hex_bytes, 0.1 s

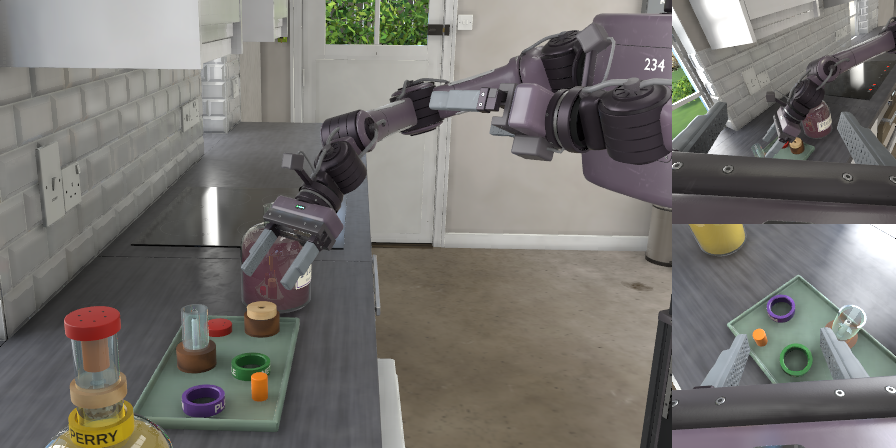R -94 371 1001, -50 64 -59, -78 -3 63, 70. L 165 119 875, -65 7 75, 73 34 60, 110. Camera 1441, 0 28 96, 100 -1 0

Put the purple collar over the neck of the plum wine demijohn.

8087D992E7D48138505D17FF7FF7FC800800800000
